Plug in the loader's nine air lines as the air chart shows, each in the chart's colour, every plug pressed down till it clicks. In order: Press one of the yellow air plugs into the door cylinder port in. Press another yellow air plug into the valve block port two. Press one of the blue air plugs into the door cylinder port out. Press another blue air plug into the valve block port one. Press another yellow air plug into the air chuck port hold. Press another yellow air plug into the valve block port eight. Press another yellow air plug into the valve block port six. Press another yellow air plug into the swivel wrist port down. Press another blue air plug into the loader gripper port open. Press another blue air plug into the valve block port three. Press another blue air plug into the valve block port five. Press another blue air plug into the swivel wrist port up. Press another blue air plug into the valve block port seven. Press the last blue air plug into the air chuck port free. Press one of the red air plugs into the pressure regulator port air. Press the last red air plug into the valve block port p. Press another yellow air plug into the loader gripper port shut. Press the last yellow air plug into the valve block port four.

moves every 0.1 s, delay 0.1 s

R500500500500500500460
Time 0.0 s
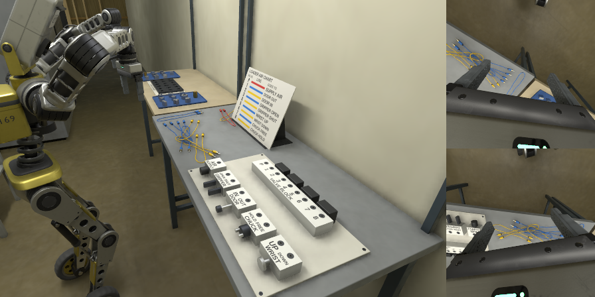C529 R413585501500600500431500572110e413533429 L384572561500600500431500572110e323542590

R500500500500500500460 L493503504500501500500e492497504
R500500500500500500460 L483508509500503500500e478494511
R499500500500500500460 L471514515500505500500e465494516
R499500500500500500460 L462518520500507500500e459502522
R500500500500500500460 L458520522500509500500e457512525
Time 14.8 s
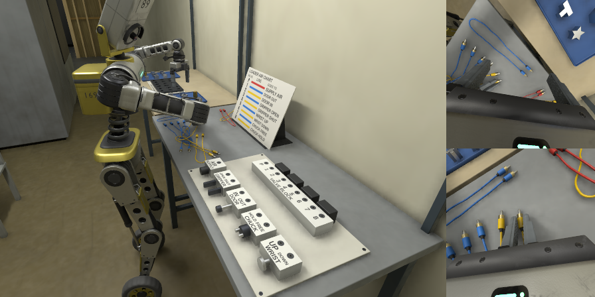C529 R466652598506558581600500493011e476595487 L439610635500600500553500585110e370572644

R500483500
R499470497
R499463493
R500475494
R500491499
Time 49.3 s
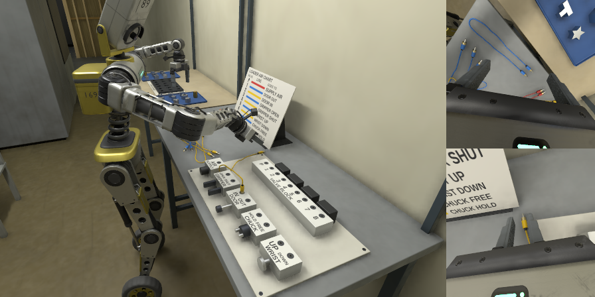C529 R541638510566567533545500410024e475582429 L439610635500600500553500585110e370572644

R510527503
R507528501
R502520500
R500513499
R500508500
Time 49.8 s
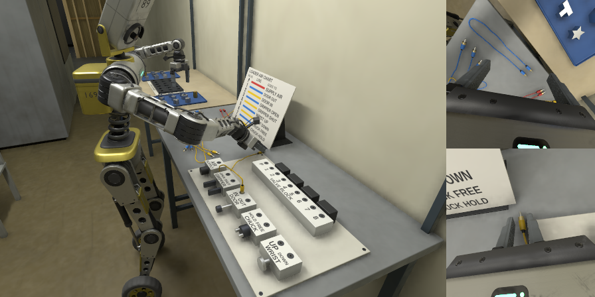C529 R544649511566567534545500411024e475587432 L439610635500600500553500585110e370572644

R500504500
hold
hold
R500490500
R500477500
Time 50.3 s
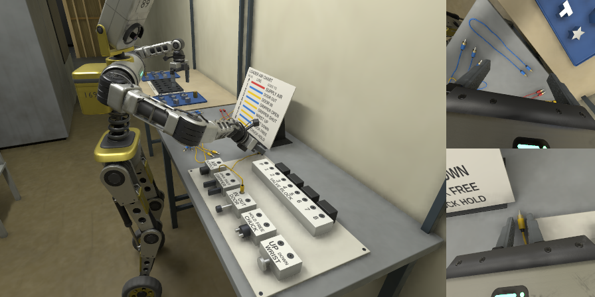C529 R543650511566567534545500411024e475588433 L439610635500600500553500585110e370572644

R501479501
R500493500
hold
R500500500
R501501501500500500496
R507507503
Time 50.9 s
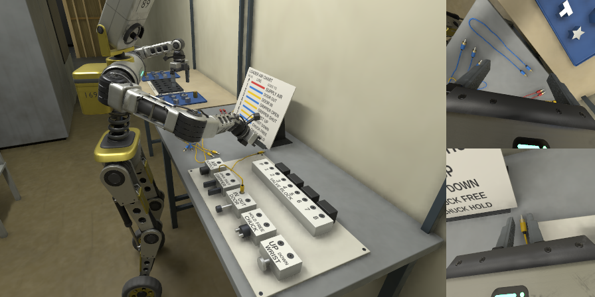C529 R544644511566567534545500411024e476584431 L439610635500600500553500585110e370572644

R512514506
R509516504
R502515502
R499512500
R500508500
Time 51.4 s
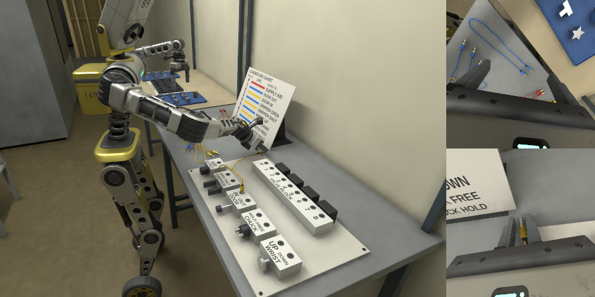C529 R547650513566567534545500411020e477588436 L439610635500600500553500585110e370572644

R501504500
hold
hold
R500501500500500500480
hold
